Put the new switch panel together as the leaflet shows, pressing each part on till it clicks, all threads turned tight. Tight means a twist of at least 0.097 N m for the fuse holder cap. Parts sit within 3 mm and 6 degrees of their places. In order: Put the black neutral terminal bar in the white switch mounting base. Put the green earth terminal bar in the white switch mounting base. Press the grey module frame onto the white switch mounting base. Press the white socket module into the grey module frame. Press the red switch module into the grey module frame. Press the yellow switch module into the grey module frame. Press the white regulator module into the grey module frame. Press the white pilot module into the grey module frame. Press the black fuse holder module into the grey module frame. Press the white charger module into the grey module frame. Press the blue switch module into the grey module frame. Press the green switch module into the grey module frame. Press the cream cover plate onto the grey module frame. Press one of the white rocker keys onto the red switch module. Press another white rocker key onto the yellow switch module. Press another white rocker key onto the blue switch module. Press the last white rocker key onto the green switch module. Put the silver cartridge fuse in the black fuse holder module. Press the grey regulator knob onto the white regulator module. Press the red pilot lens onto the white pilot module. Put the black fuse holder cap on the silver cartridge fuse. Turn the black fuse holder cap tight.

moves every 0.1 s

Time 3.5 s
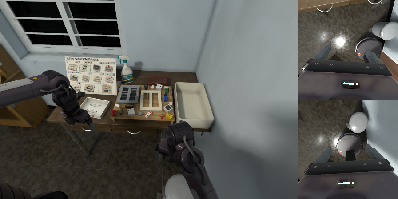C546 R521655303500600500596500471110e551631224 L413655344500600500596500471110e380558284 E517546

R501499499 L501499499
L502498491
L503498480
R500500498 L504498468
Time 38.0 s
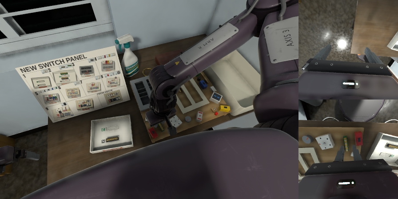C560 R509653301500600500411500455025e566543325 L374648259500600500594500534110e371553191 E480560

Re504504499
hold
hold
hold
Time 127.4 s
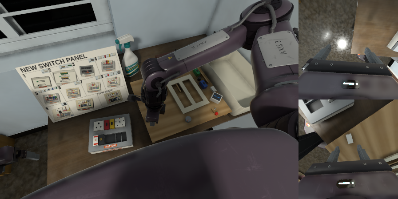C560 R505653308500600500515500599057e570552325 L375648259500600500594500534110e372553190 E480560

R555500520500510500500e558494478
R556500520500510500500e555493472
R556500520500510500500
R556500520500510499500
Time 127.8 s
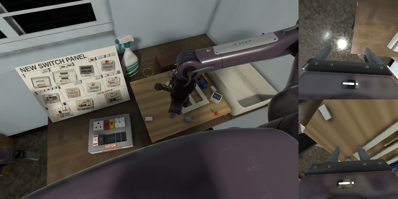C560 R526653316499600500528500596057e595550311 L374648259500600500594500534110e371553190 E480560

R556500520500510499500
R555500520500510500500
R555500520500509500500
R555499520500508499500
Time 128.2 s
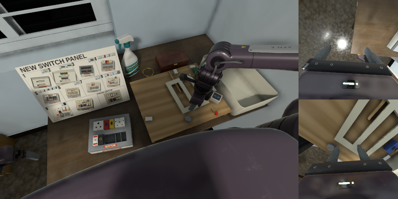C560 R553653327499600500544501590057e611552294 L374648259500600500594500534110e371553191 E480560

R555499520500508499500
R554500520501507500500
R548501517501506500500
R541501514500505499500
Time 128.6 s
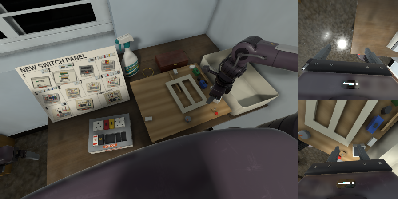C560 R576653335499600500553500585057e617553282 L374648259500600500594500534110e371553191 E480560

R529504511
R518507507500501500500
R508505503
hold
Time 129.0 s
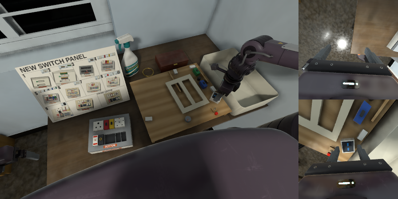C560 R585655339500600499555501583057e617553281 L374648259500600500594500534110e371553191 E480560

hold
hold
hold
hold
R499499498
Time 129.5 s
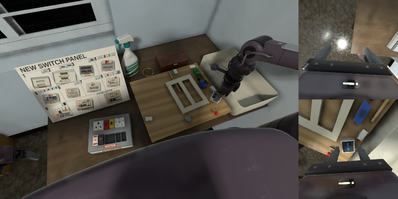C560 R585655339500600500555500583057e617553281 L374648259500600500594500534110e371553191 E480560

hold
hold
hold
R500502500
R500504500
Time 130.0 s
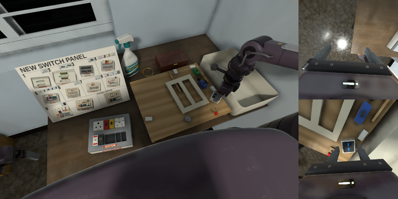C560 R585656339500600500555500583057e617553282 L374648259500600500594500534110e371553191 E480560

R500506499
R500508499
R500507499
R500505500
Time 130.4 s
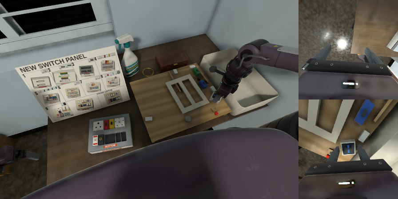C560 R585659339500600500555500583057e617553283 L374648259500600500594500534110e371553191 E480560

hold
R500500499
hold
hold
R500499499501500500460
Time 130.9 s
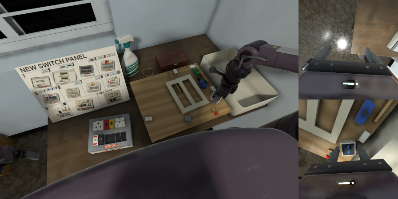C560 R585660339500600500555500583057e617553283 L374648259500600500594500534110e371553191 E480560

R500499499501500500460
R500499499500500500460
R500500499500500500460
R500500499500500500490
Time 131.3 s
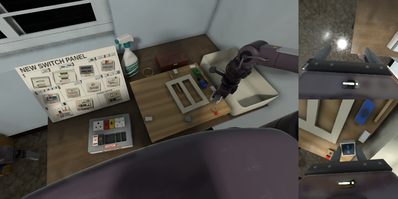C560 R585659339500600500555500583044e617553283 L374648259500600500594500534110e371553191 E480560

R500500499500500500490
R500500499500500500490
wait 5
R499489499
R495478497
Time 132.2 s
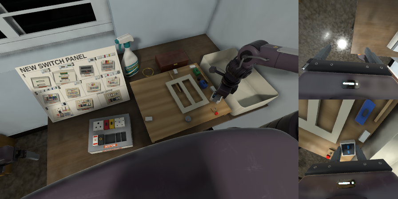C560 R585658339500600500555500583043e617553282 L374648259500600500594500534110e371553191 E480560

R480475491500499500500
R464479485500497500500
R453488481500494500500
R446495479499493500500
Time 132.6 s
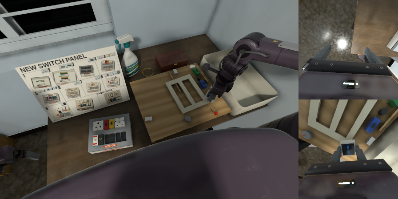C560 R573649335500600501552499585043e617552283 L374648259500600500594500534110e371553191 E480560

R444499477499492500500e484495533
R444500477500491500500e479493537
R444500477500490500500e473495541
R445500477500490501500e467497541
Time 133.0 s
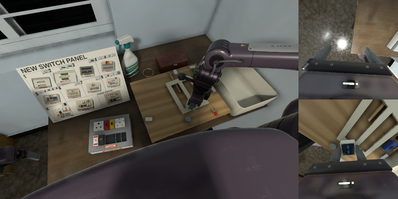C560 R545650324501600500539500592043e607551299 L374649259500600500594500534110e371553191 E480560

R445499477500490501500
R444498477500489500500
R444499477500488500500
R445500478500488501500e443501534
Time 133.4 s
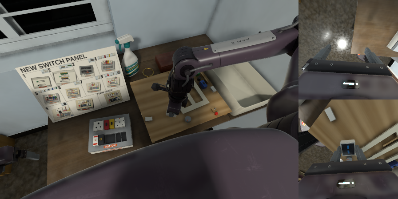C560 R521649314501600501523499597043e587551317 L374648259500600500594500534110e371553191 E480560

R445500477499489501500e439501528
R445499477499489500500e436505522
R444499477500489501500e434506514
R444499477500489501500e435505508
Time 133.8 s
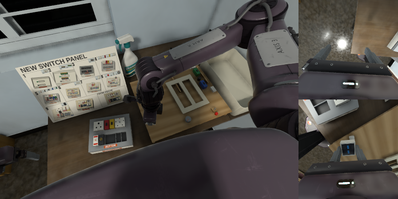C560 R495650304501600500506500600043e559553327 L374648259500600500594500534110e372553191 E480560

R445500478500490501500e437503502
R445499478500491501500e434496495
R446498478500492500500e435492490
R448500478500492500500e441498485
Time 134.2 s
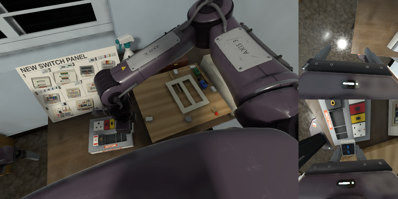C560 R471650294501600500492500600043e530551325 L375648259500600500594500534110e372553190 E480560

R452502480500493501500
R460506483500495501500
R475511489
R489514495500499501500
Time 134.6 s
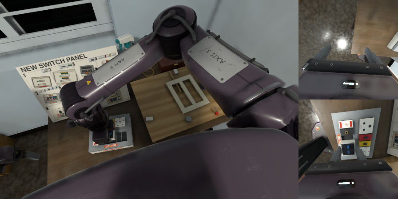C560 R453652287501600500484500599043e513554318 L375648259500600500594500534110e372553191 E480560

R498509499
R501503500
hold
R501499499
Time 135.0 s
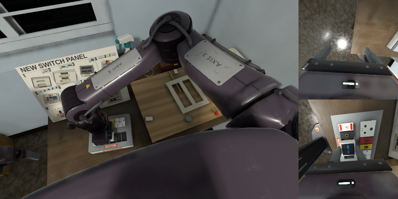C560 R452655287500600500484500599043e512556318 L375648259500600500594500534110e372553191 E480560

hold
hold
R502499500
R503499500
